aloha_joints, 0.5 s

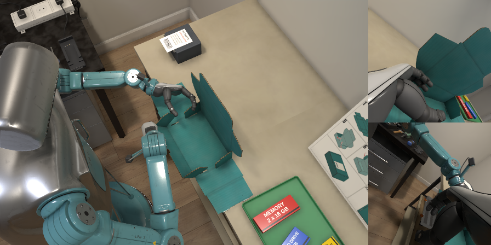R joints 38 21 -57 123 43 -79 -3, 338 20 63, 0 0 -100, 25 97 0, 48, tips 15 15 124, 21 78 125, 4 78 125. L joints 14 28 -25 98 95 -28 26, 490 71 93, 1 -100 -9, -99 -3 17, 56, tips 15 -11 125, 21 -82 125, 4 -83 126. Torso joints 281. Base. Camera 267 -524 1209, 16 44 -89, 90 -44 -6
[0.250, 0.496, -0.437, 1.719, 1.656, -0.496, 0.455, 0.59, 0.015, -0.011, 0.125, 0.021, -0.082, 0.125, 0.004, -0.083, 0.126, 0.666, 0.368, -0.999, 2.139, 0.749, -1.380, -0.057, 0.49, 0.015, 0.015, 0.124, 0.021, 0.078, 0.125, 0.004, 0.078, 0.125, 0.281, 0.000, 0.000, 0.000]

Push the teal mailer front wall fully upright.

[0.251, 0.495, -0.438, 1.714, 1.657, -0.498, 0.459, 0.59, 0.015, -0.011, 0.125, 0.021, -0.083, 0.125, 0.003, -0.084, 0.125, 0.658, 0.372, -1.007, 2.043, 0.759, -1.299, -0.133, 0.50, 0.015, 0.015, 0.124, 0.021, 0.078, 0.125, 0.004, 0.078, 0.125, 0.281, 0.000, 0.000, 0.000]
